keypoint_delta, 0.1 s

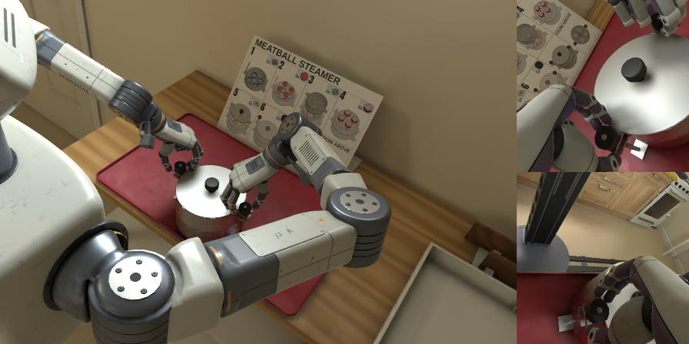R 71 823 698, 0 100 0, -95 0 -31, 36, tips 15 21 124, 24 72 126, 6 73 125, -10 40 66, -21 39 60. L -92 826 813, -1 100 -1, -95 -1 -31, 37, tips 15 -21 124, 24 -73 125, 7 -72 125, -10 -40 66, -22 -39 59. Base. Camera 952, 9 71 70, 99 -12 0

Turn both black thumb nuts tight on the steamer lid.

R500500500489500526511500474t500500501i500500500m500500500r500500500l500500500 L500499501514501473491500526t500501500i500499500m500499500r500500500l500500500 B500500500
